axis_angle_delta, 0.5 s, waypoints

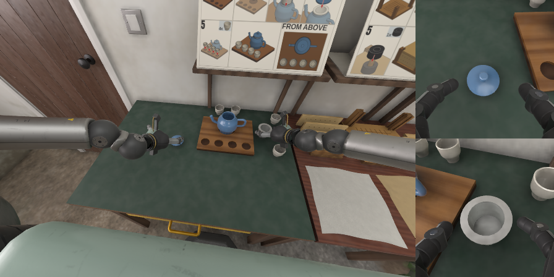R 653 -213 834, 72 32 -62, 41 -91 0, 80, tips 0 -49 145, 23 97 134, 0 48 147, -23 100 131. L 525 229 872, 73 -13 -67, -17 -99 0, 74, tips 0 52 145, 23 -103 129, 0 -40 147, -23 -102 129. Base. Camera 129 10 1383, 62 8 -78, 13 -99 0

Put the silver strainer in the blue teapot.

right position: 1.1 0.3 -1.3; rotation: -0.79 -0.50 -0.35 0.1; gripper: 8.0; thumb: 0.0 0.0 0.0; index: 0.0 0.3 -0.3; middle: 0.0 0.0 0.0; ring: 0.0 0.3 -0.3
left position: 0.0 0.0 0.0; gripper: 4.8; thumb: 0.0 -1.6 0.0; index: 0.0 0.0 0.0; middle: 0.0 1.2 0.0; ring: 0.0 0.0 0.0
base: 0.0 0.0 0.0
